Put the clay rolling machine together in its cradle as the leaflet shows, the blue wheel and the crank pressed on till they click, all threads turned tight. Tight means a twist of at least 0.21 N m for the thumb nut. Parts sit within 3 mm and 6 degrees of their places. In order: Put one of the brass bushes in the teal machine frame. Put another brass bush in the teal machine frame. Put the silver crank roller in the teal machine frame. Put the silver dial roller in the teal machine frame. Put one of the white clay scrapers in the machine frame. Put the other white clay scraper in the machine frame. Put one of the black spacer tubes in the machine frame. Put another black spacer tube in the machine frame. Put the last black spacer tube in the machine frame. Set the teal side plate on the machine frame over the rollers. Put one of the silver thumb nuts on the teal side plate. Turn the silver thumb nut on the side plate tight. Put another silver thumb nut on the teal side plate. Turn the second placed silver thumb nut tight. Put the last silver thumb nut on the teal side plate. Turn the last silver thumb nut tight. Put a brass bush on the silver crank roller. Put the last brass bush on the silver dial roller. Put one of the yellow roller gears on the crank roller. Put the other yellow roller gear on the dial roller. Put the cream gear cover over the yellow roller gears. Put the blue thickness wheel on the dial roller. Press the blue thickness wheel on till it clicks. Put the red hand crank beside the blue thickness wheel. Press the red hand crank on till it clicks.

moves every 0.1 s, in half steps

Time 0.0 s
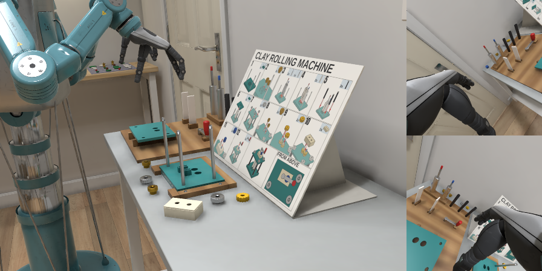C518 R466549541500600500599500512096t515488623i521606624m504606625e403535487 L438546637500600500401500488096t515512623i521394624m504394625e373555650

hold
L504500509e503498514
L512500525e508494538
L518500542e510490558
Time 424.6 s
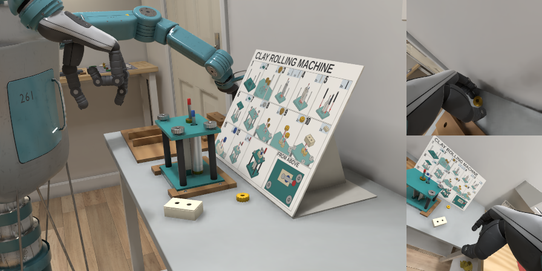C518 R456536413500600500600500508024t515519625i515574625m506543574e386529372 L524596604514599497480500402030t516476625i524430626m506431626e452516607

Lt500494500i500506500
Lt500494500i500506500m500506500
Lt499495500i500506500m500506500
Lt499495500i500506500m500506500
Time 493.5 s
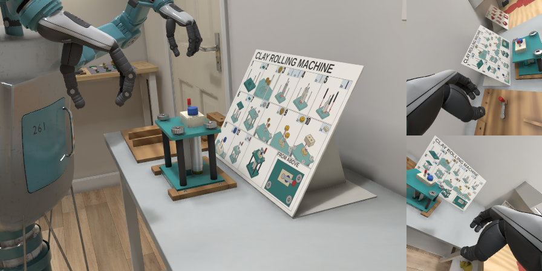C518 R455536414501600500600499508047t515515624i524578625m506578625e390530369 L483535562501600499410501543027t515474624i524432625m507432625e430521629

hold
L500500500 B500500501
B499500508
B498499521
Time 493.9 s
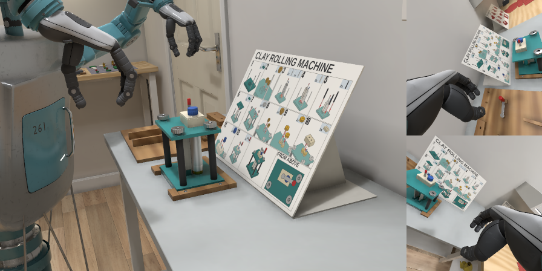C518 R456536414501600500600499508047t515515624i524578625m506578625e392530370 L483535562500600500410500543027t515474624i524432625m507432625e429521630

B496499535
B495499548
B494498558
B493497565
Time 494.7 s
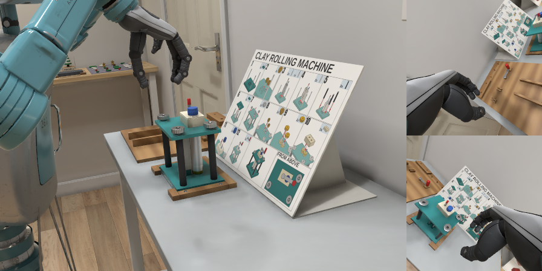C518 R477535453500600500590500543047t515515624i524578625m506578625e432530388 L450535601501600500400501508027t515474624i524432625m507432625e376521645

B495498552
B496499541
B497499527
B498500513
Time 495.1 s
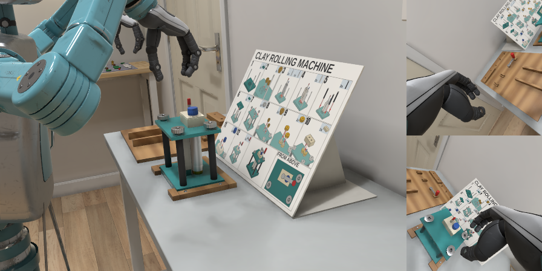C518 R481535469500600500584500555047t515515624i524578625m506578625e445530399 L435535612501600500400501495027t515474624i524432625m507432625e356521646

hold
hold
hold
hold
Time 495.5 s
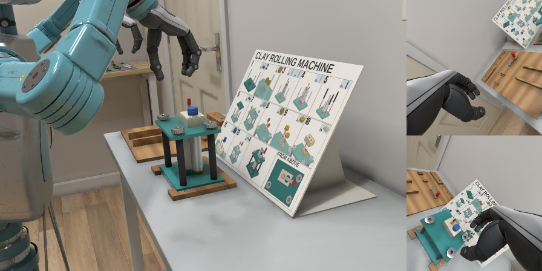C518 R481536470501600500584499555047t515515624i524578625m506578625e446530399 L434535612501600500400501494027t515474624i524432625m507432625e355521646

hold
Ri500501500
Rt500496501i500506502m500503501
Rt500487501i499515502m500511501
Rt500478500i498522500m499520501
Rt500478498i497520497m498523499
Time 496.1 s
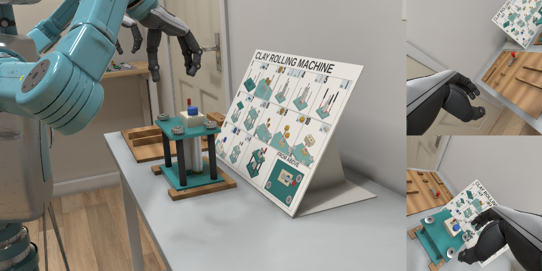C518 R481536470500600500584499555074t515502626i523594627m506589627e446530399 L434535612501600500400501494027t515474624i524432625m507432625e355521646

Rm498517499
hold
Rt500497499i500503499
hold
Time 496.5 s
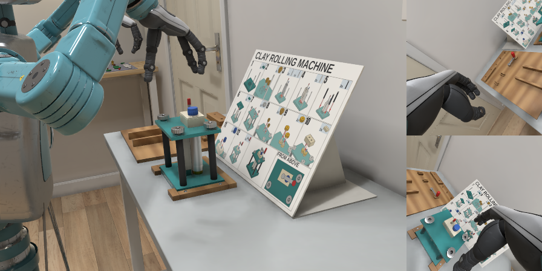C518 R481536470500600500584499555096t515488623i521604625m504606626e446530399 L434535612501600500400501494027t515474624i524432625m507432625e355521646

R500502506t500508501i500496500m500496499
R503510525500502500500t500514502i500490501m500491500
R507520547500504500500t500515501i500489500m500488500
R510530571500506500500t500512500i500492499m500488500
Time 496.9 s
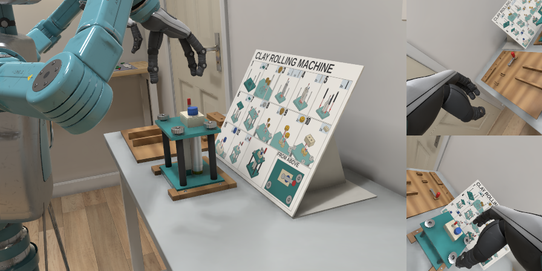C518 R482538475500600500584500554080t515501625i521594626m504597625e450531403 L434535612501600500400501494027t515474624i524432625m507432625e355521646

R512536587500508500500t500510500i500492499m500488500
R513540596500510500500t500512500i500488500m500488500
R514540602500510500500t500513500i500488500m500488500
R514542602500508500500t500510500i500488500m500488500
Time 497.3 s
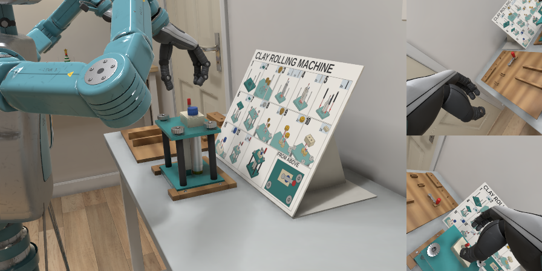C518 R484545492500600500587500549055t515513625i521583625m504584625e463534420 L434535612500600500400500494027t515474624i524432625m507432625e355521646

R514542602502508499500t500509500i500488500m500488500
R515542601502510499500t500499500i500498500m500498500
R515542601500510500500t500505499i500496500m500498500e527510592
R514542602499508498500t500502500i500496500m500496500e519508589
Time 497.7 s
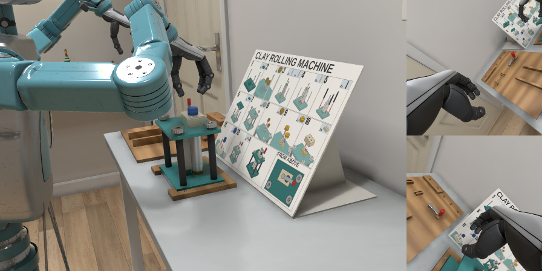C518 R488554514499600500591500542038t515520625i521573625m504574625e470537440 L434535612500600500400501494027t515474624i524432625m507432625e356521646

R514542602501508497500t500504500
R514542602502508499500t500501500i500499500m500499500
R515544601502510499500t500508498i500495499m500497499
R515546601502512499500t500502500i501498500m500498500
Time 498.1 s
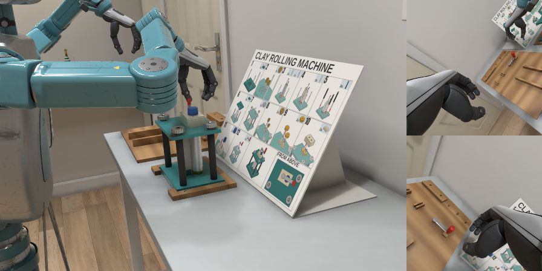C518 R491565539500600500594500535028t515526624i521568625m504569625e472540461 L434535612500600500400500494027t515474624i524432625m507432625e355521646

R514552591500510500500t500505499i500496499m500497499
R511566568t500497500i500501500m500500501
R508572542t500498500e488528530
R505562519t500498501e495526508
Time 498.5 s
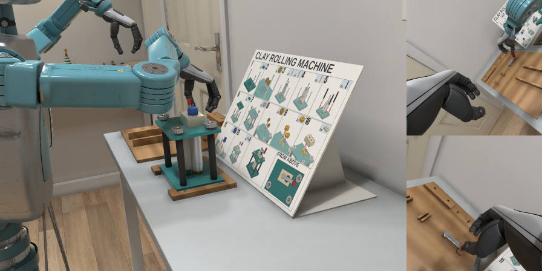C518 R493576554500600499595501531024t515527624i521566625m504568625e469544475 L434535612501600500400501494027t515474624i524432625m507432625e355521646

R502544506m500499500e497522499
R500522500e499512496
hold
hold
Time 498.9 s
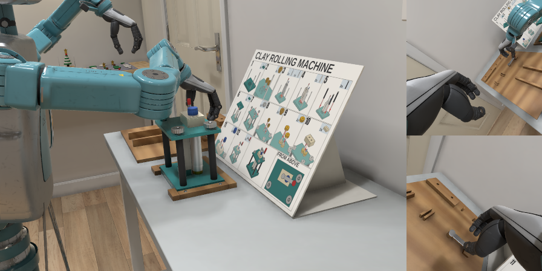C518 R493584556500600500595500531025t515526624i521567625m504567626e469547475 L434535612501600500400501494027t515474624i524432625m507432625e355521646

hold
hold
R500500500
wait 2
Re502492499
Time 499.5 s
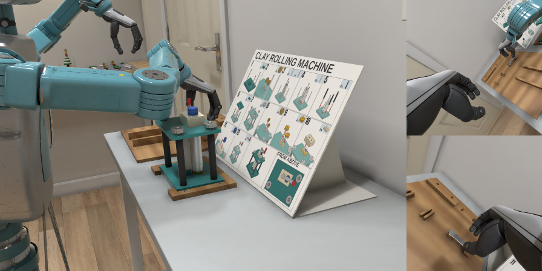C518 R493584556500600500595500531025t515526624i521567625m504567626e469547475 L434535612501600500400501494027t515474624i524432625m507432625e355521646

Re507470495
Re510450492
Re509440495
Re506438498
